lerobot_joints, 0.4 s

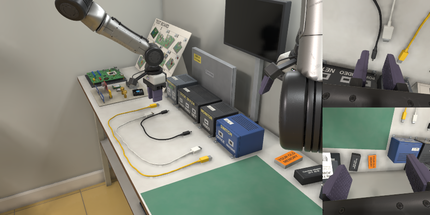R joints -36 12 -6 136 23 -95 26, 171 -189 274, 1 29 -96, 21 94 29, 94. L joints 22 46 -71 80 45 -53 17, 352 333 88, 0 0 -100, 43 90 0, 27. Torso joints 658. Base. Camera -529 -340 604, 72 53 -45, 57 -82 -5
{"right_j1.pos": -35.9, "right_j2.pos": 11.5, "right_j3.pos": -5.5, "right_j4.pos": 136.1, "right_j5.pos": 22.6, "right_j6.pos": -94.8, "right_j7.pos": 26.4, "right_grip.pos": 100, "left_j1.pos": 21.9, "left_j2.pos": 45.5, "left_j3.pos": -71.2, "left_j4.pos": 80.3, "left_j5.pos": 45.5, "left_j6.pos": -52.7, "left_j7.pos": 16.9, "left_grip.pos": 28, "t1.pos": 657.6, "forward.pos": 0.0, "left.pos": 0.0, "turn_left.pos": 0.0}

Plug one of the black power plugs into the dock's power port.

{"right_j1.pos": -36.1, "right_j2.pos": 11.5, "right_j3.pos": -5.5, "right_j4.pos": 136.1, "right_j5.pos": 22.5, "right_j6.pos": -94.8, "right_j7.pos": 26.3, "right_grip.pos": 100, "left_j1.pos": 21.8, "left_j2.pos": 45.6, "left_j3.pos": -71.2, "left_j4.pos": 80.4, "left_j5.pos": 45.3, "left_j6.pos": -52.6, "left_j7.pos": 17.1, "left_grip.pos": 28, "t1.pos": 657.6, "forward.pos": 5.3, "left.pos": 8.5, "turn_left.pos": -2.5}
